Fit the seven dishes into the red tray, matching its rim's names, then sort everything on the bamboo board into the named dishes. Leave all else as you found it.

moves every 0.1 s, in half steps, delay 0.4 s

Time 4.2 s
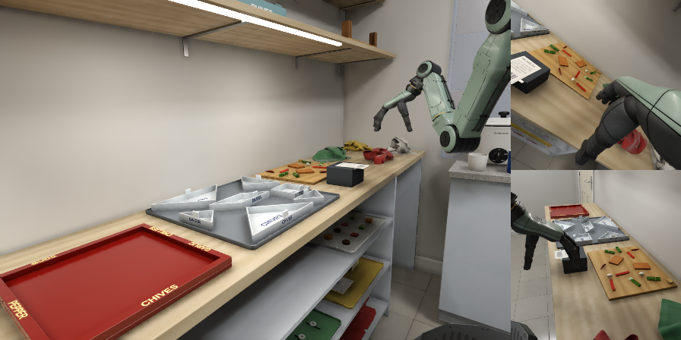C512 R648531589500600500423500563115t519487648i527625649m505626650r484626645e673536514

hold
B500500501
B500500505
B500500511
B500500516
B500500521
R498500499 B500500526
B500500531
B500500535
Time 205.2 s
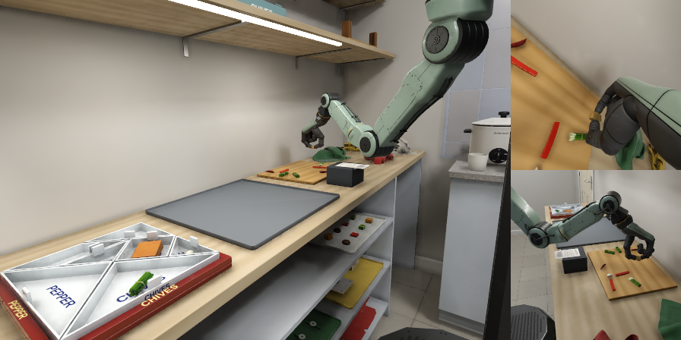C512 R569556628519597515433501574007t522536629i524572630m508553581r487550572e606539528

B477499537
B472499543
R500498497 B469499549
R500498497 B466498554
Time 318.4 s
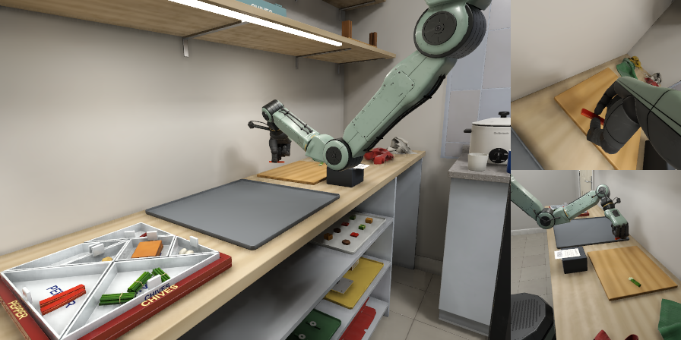C512 R516563577495600502536499593001t522541628i524569631m508553579r486551570e564540487

R401500425499480504500
R402500421499478504500
R404500417499478504500
R409500414499478504500
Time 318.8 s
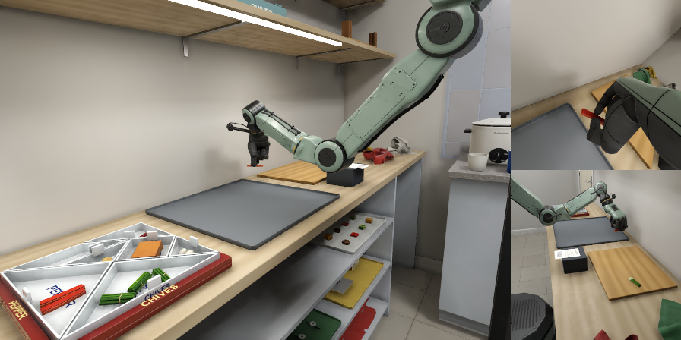C512 R492563562493600502521499598001t522541628i524569631m508553579r486551570e555539479

R413500412499478504500
R417500407499478504500
R419500403499478504500
R421500400499476504500
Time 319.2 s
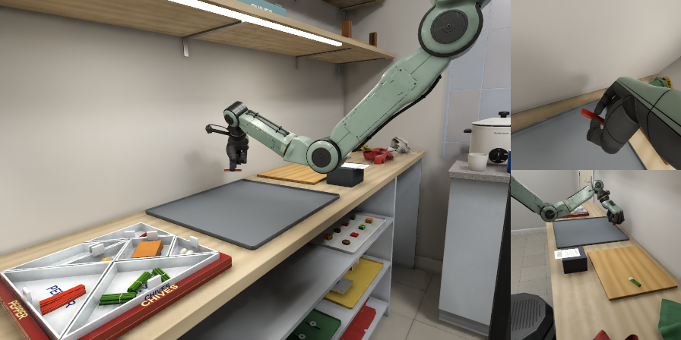C512 R472563546491600501507500600001t522541628i524569631m508553579r486551570e548537472

R429500396499476504500
R433500394499478504500
R439500393498478503500
R444500389498478503500
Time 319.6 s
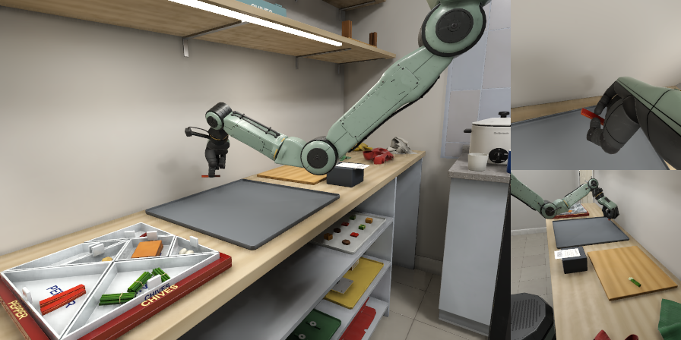C512 R451563522488599499488500599001t522541628i524569631m508553579r486551570e541536463

R448500387498478503500
R450498384498478503500
R456498383498478503500t501503500i501496498m500501500
R459500381498478503500
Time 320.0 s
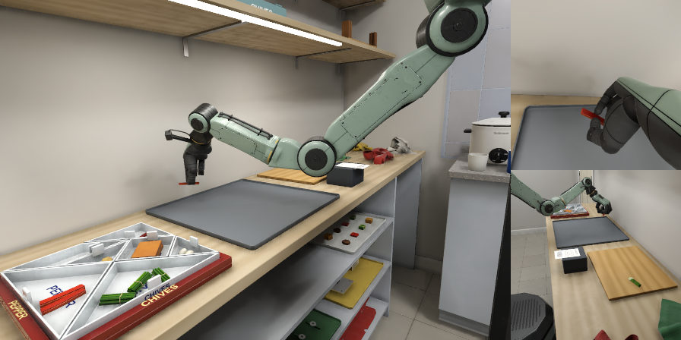C512 R437563498487599496471500596001t522541628i524569631m508553579r486551570e537535454

R465502380498478503500
R471500379498478503500
R475500377497478505500
R476500378497478505500
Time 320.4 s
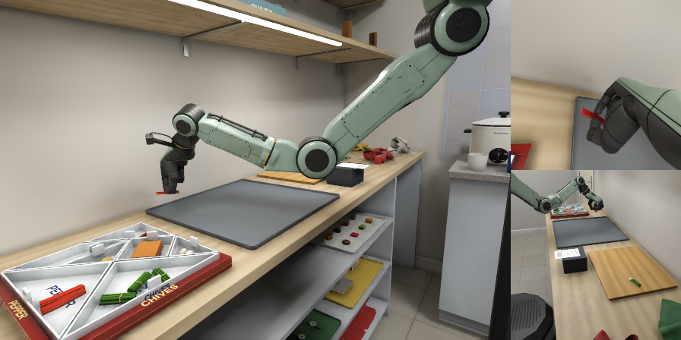C512 R426563472486599493455500589001t523541629i525569630m508553579r486551570e533534443

R476500378498478503500
R475498377498480503500
R475498377496480502500
R476500378496478502500
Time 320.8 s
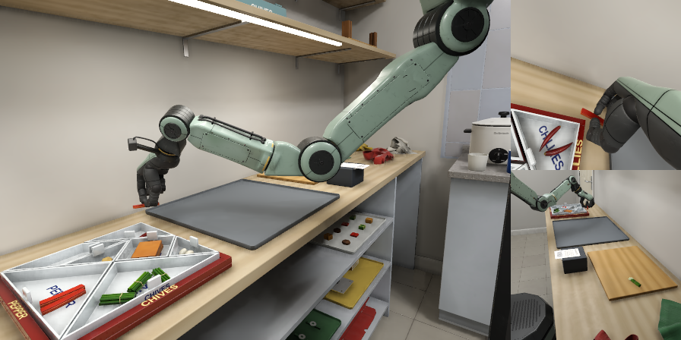C512 R419563444485598489441500581001t523541629i525568630m508554579r486551570e532533433

R476500378496478502500
R476500378496480502500
R475498379498480503500
R477502383498480503500
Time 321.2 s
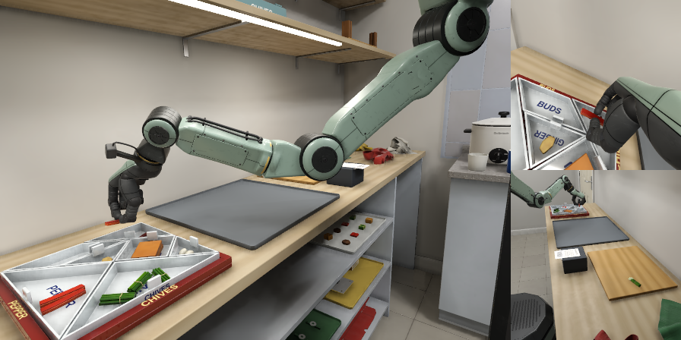C512 R414563417486598485429500570001t523541629i525568630m508554579r486551570e530529422

R483514410496484502500
R488528440496490502500
R492544473499494502500
R497554493
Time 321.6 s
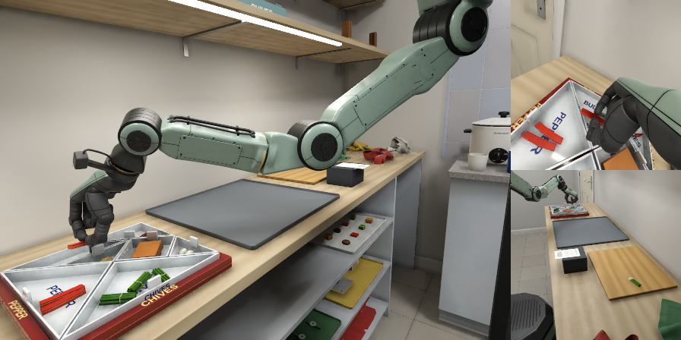C512 R408563389487597482418500558001t523541629i525568630m508554579r486551570e526521411

R499546502499500502500
R500532503
R500516503
hold
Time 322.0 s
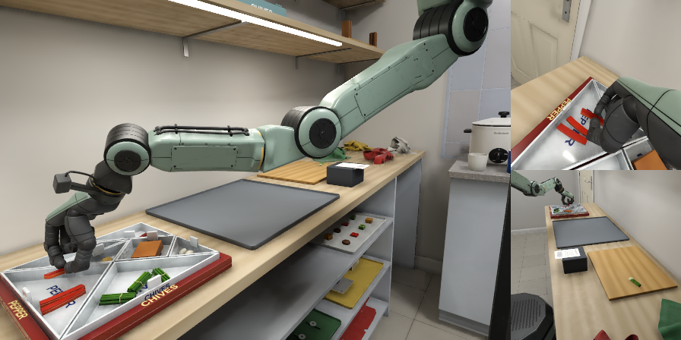C512 R406571377488597480414500552001t523541629i525568630m508554579r486551570e523513405

hold
hold
Rt499502499i500498499
R500500500t500501500i500499500
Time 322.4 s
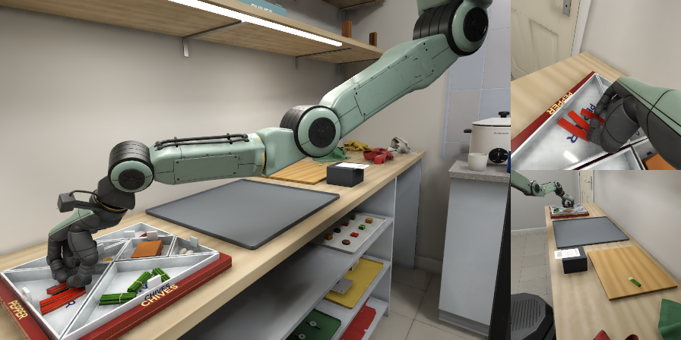C512 R406577377488597479414500552001t523541629i525568630m508554579r486551570e523513405

Rt500499500i500501500
R500496500
R500480500t500498500i500501500
R500462500t500498500i500502500
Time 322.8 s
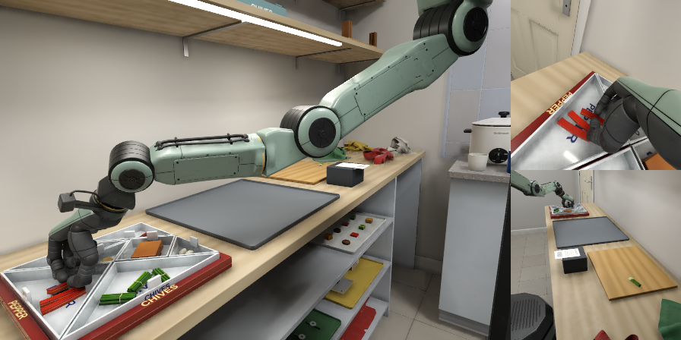C512 R406577377487597480414500552001t523541629i525569630m508554579r486551570e523513405

R500448500t500496500i499506500m500499505r500499504
R500442500t500493500i499509500m500500507r500499506
R500448500t499493501i498509500m500500507r501498507
R500462500t499496499i499506500m500500505r501499505
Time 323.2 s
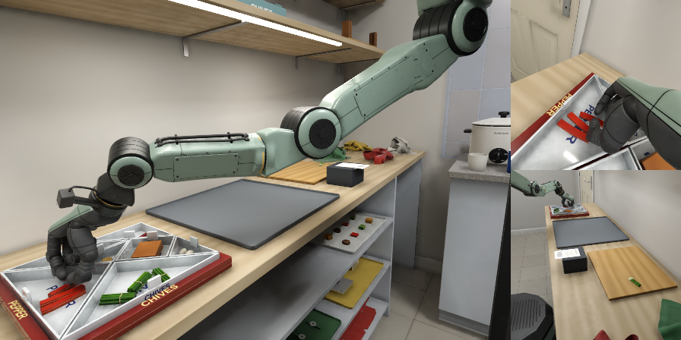C512 R406575378488597480414500552003t523540629i525569631m508554579r486551570e523514405

R500480500m499499504r500499503
Rr500500502
hold
Rr500500501
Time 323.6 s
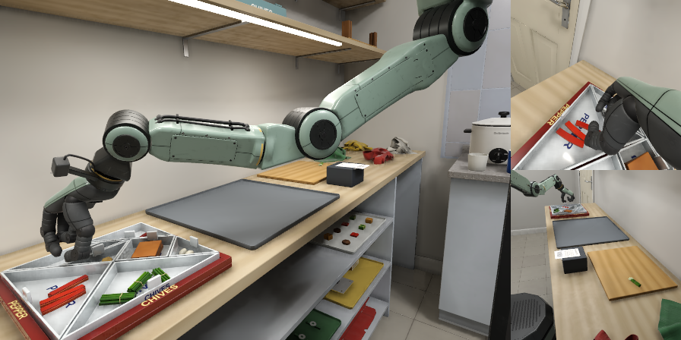C512 R406563378487597479414500552013t523533630i523578631m508553585r486549576e523514405

R501500506
R505500528
R508498557501500498500
R514498591504498498500
R520498614504498498500
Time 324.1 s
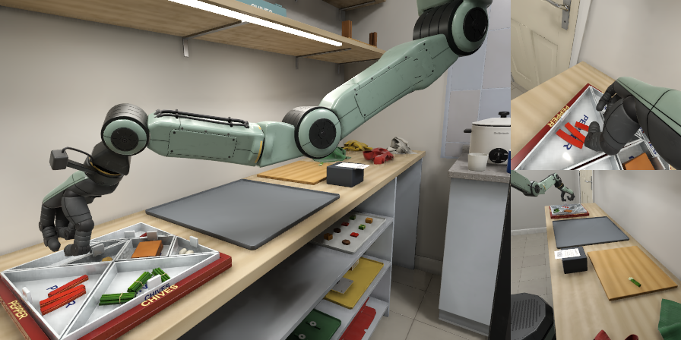C512 R406561377488597480414500552015t522532628i523581631m507552589r487549579e523513405

R521500623505498496500
R521498623505498496500
R520498624505498496500
R521498625505498496500
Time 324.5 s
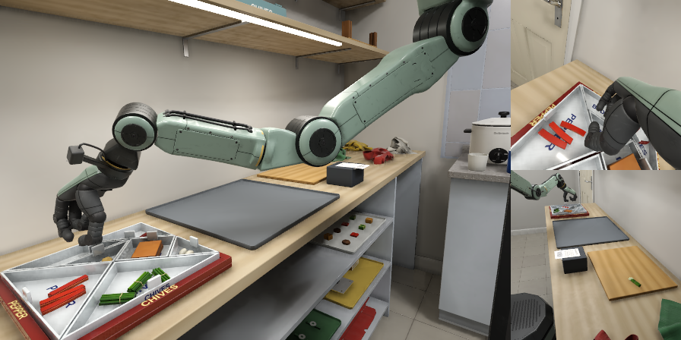C512 R408560390488597481414499551015t522532628i523581631m507552589r487549580e525520411

R522496628505498496500
R520498627505498496500
R521498625505500496500
R523498624505500496500
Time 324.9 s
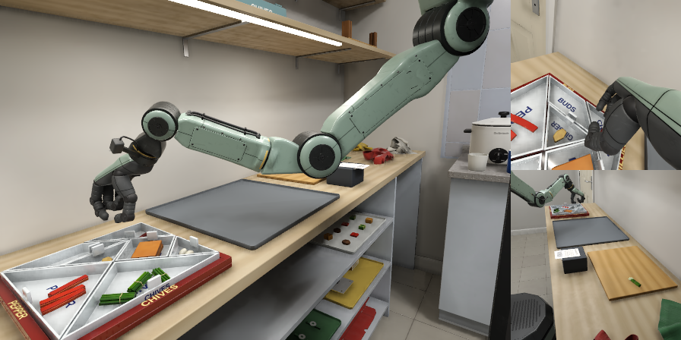C512 R413560417490598484413499550015t522532628i523581631m507552589r487549580e529529425

R524496625505498496500
R528496623504498498500
R534498622504498498500
R537498621505498496500
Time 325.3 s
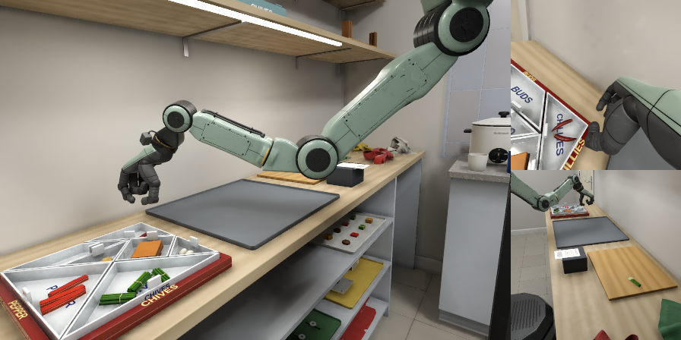C512 R418560445493599488413500549015t522532628i523581631m507552589r487549580e532532438

R541498619505500496500
R543498619507500497500
R547498617507498497500
R551496615505498496500
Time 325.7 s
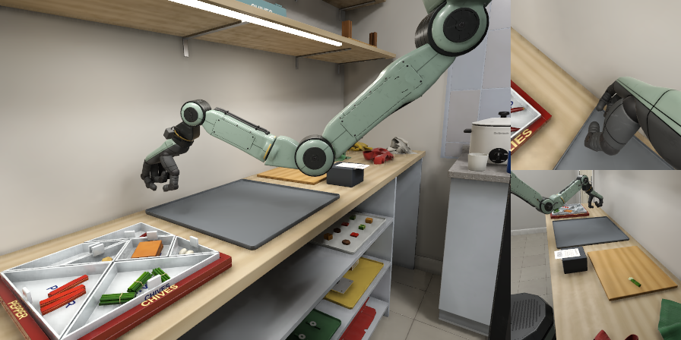C512 R424559473495599491412500547015t522532628i523581631m507552589r487549580e534533451

R557496614505498496500
R561498612507498497500
R563498608
R567498606505500496500
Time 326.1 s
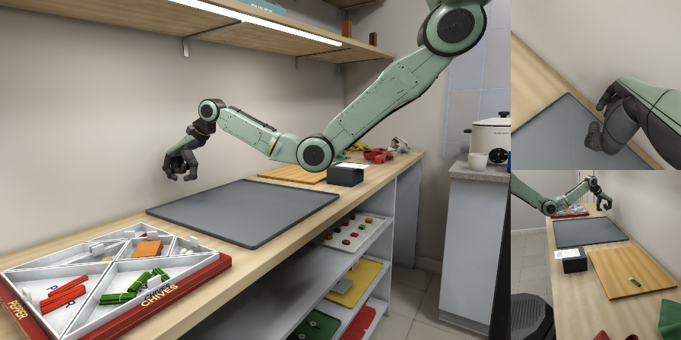C512 R434559500497600495411500546015t522532628i523581631m507552589r487549580e538533462

R571496604505498496500
R575496602507498497500
R579498600507498497500
R582498595505498496500
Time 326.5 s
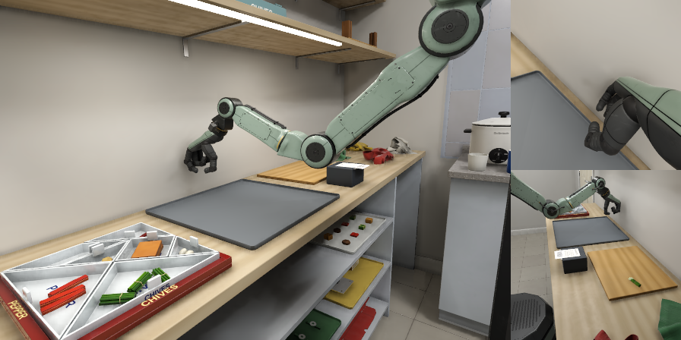C512 R447558525499600499411500545015t522532628i523581631m507552589r487549580e544533474

R585496592505498496500
R587496591507498497500
R590498588
R594498586505500496500
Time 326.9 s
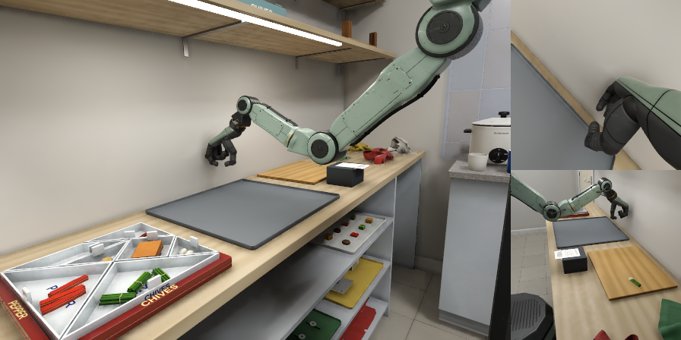C512 R464558548501600503410500544015t522532628i523581631m507552589r487549580e552533484

R597498581505498496500
R599496578505498496500
R602496574507498497500
R604498571
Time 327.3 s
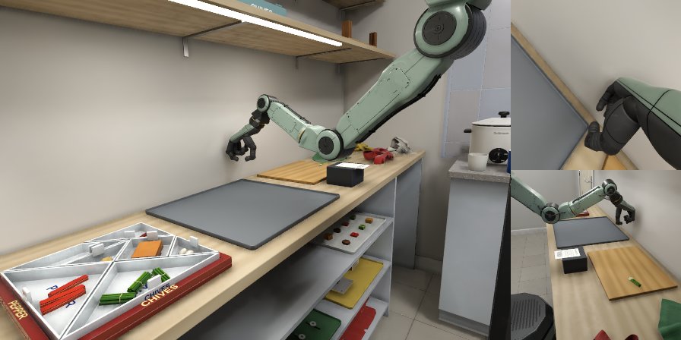C512 R483557569503600507409500542015t522532628i523581631m507552589r487549580e560532494

R606500568504500498500
R606498568505500496500
R606496565505498496500
R606496565507498497500
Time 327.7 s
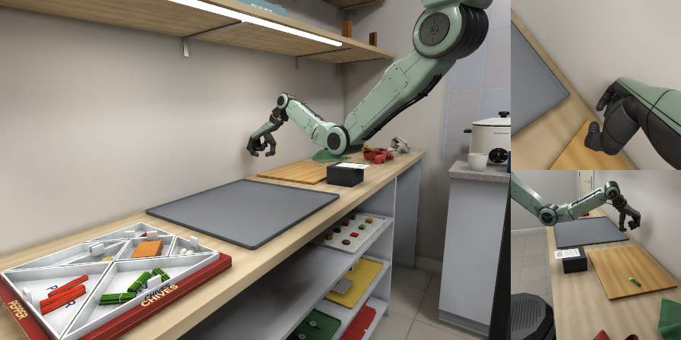C512 R506556586505599511409500541015t522532628i523581631m507552589r487549580e571531502

R607498566507498497500
R607498566
R609498565504500498500
R610498566507500497500
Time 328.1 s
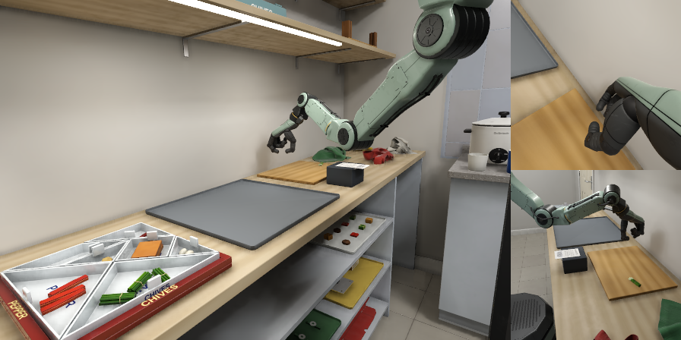C512 R529556602506599514408500540015t522532628i523581631m507552589r487549580e582528509

R604496564507498497500
R599496560505498496500
R580496547504498498500
R554498531504500498500
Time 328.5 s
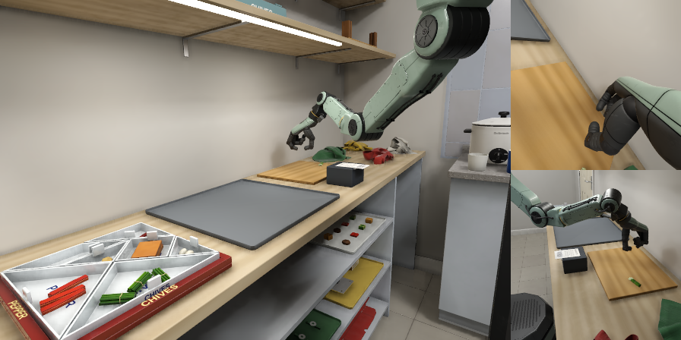C512 R554556617507598518408500539015t522532628i523581631m507552589r487549580e593521517

R526498516
hold
hold
hold
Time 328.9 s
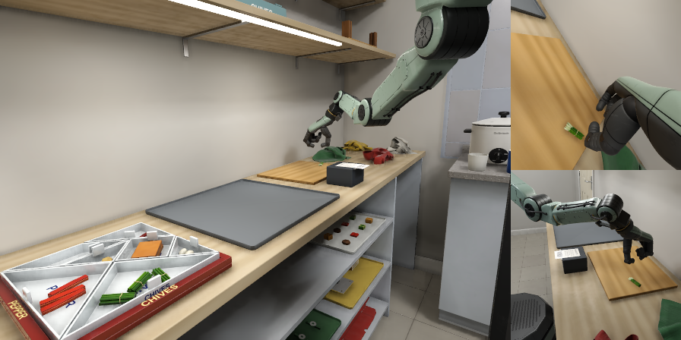C512 R575555630508597521407500537015t522532628i523581631m507552589r487549580e604509526

R500502500
R500510500e500510500
R500526500e500524500
R500540500e500536500
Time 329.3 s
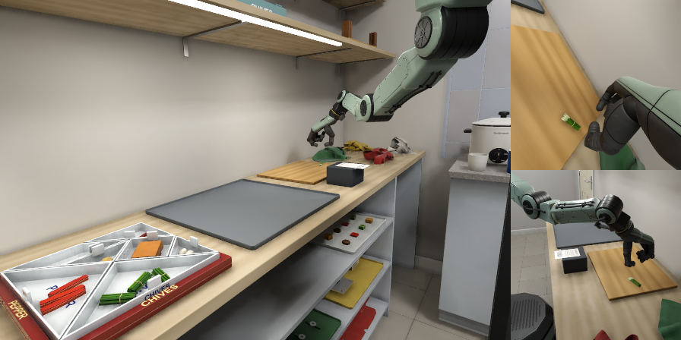C512 R578555632509597522407500538015t522532628i523581631m507552589r487549580e605506527

R500550500e500542500
R500546500e500542500
R500540500e500540500
R500536500e500540500
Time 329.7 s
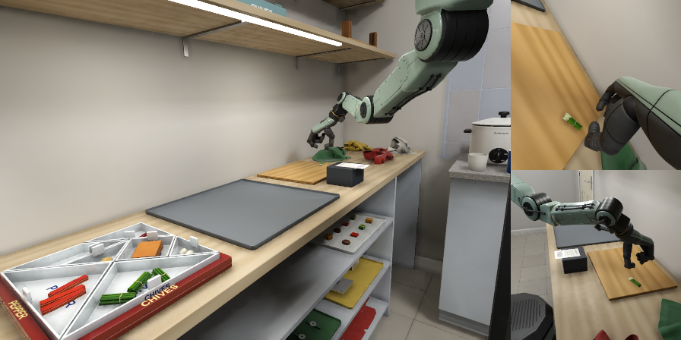C512 R579558632509597522407500538015t522532628i523581631m507552589r487549580e605509527

R498536499e500542500
R498526499e500538500
R500512500e502520501
hold
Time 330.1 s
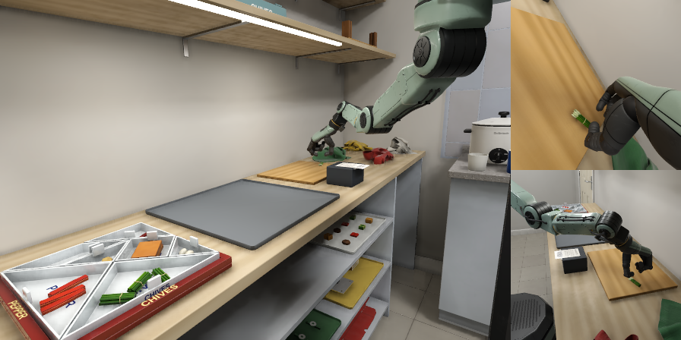C512 R579568632509597522407500538015t522532628i523581631m507552589r487549580e605518527

hold
hold
hold
R498512499i500499500
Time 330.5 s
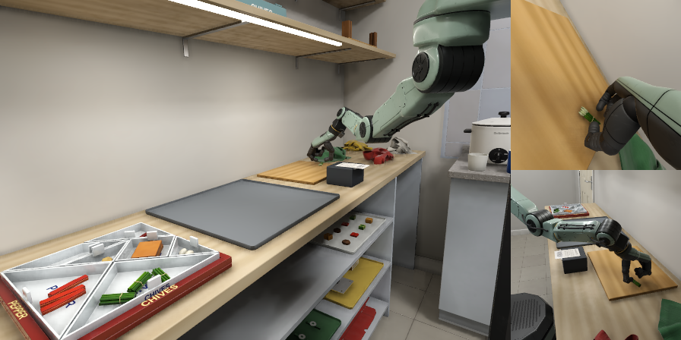C512 R578574632509597522407500538015t522532628i523581631m507552589r487549580e605526527

R498522499500498500500t500501500
R498524499
R500520500
R500514500
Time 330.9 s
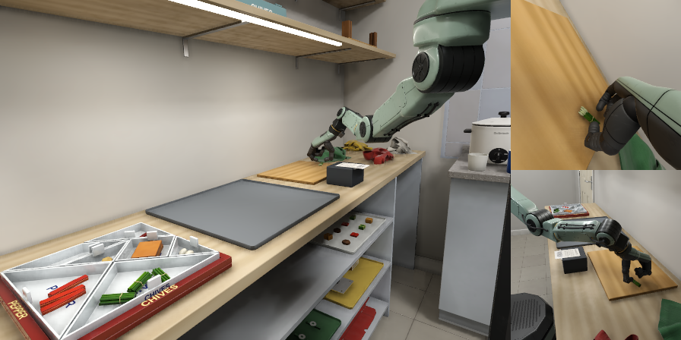C512 R579574632509597523407500538015t522532628i523581631m507552589r487549580e605525527

hold
hold
Rt500503500i500497500
Rt500504500i500496501
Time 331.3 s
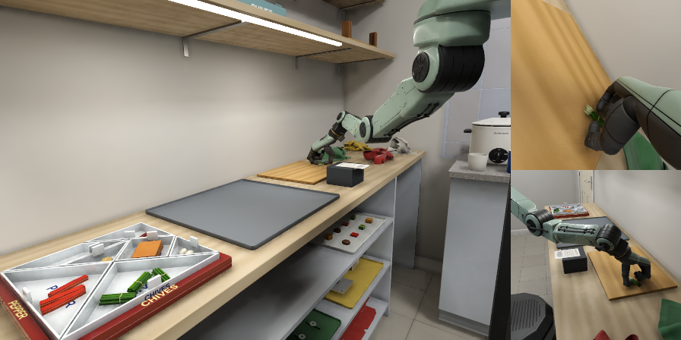C512 R578578632509597523407500537014t522533628i523580630m507552589r487549580e605526527

hold
Rt500503500i500496501
Ri500495500
Rt500502500
Rt500502500i501496500
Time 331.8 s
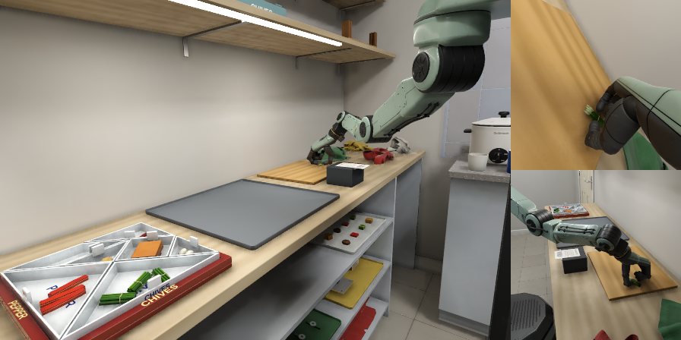C512 R578578632509597523407500537011t522535628i523578630m507552589r487549580e605525527

Rt500502500i500496501
Rt500502500i500496501
Rt500503500i500496501
Rt500504500i500500501
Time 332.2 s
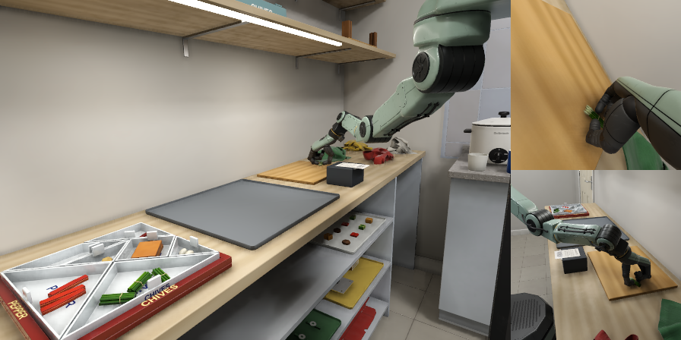C512 R578578632509597523407500537006t522538629i524573630m507552589r487549580e605525527

Rt500501499i500499499
Rt500502498i500498499m501500497r500500497
Rm501500496r500500496
R501502498i500496499
R501496498m500500496r500500497
